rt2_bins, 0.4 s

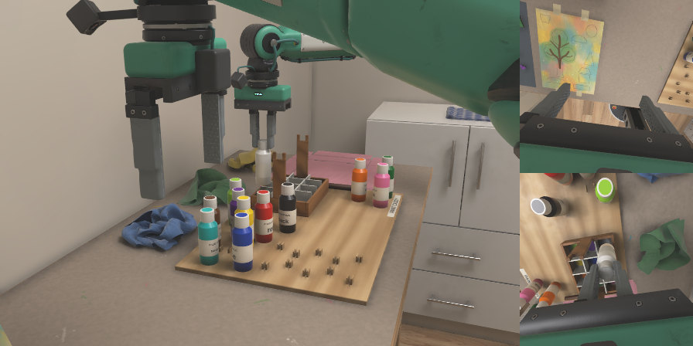R 652 -162 980, 0 -1 -100, 100 1 0, 22. L 510 408 1099, 0 0 -100, 0 -100 0, 110. Base. Camera 264 827 1242, 35 -89 -30, -93 -37 -1

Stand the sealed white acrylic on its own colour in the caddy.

0 128 128 125 128 128 128 223 128 128 128 128 128 128 0 128 128 128
